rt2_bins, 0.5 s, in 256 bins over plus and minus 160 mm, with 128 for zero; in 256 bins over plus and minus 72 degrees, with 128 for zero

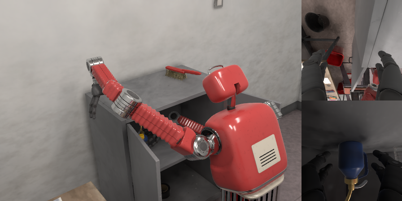R 767 103 52, 31 80 -52, -93 36 0, 105, tips 18 -61 146, 18 61 146, -18 61 146, -18 -61 146. L 563 444 456, -23 0 -97, 0 -100 0, 126, tips 18 74 147, 18 -74 147, -18 -74 147, -18 74 147. Camera -709 986 1143, 76 -48 -43, -56 -83 -6

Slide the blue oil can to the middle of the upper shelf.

0 135 143 127 129 128 129 59 128 130 128 128 124 128 128 124 128 128 132 128 128 128 128 128 128 128 0 128 128 128 128 128 128 128 128 128 128 128 128
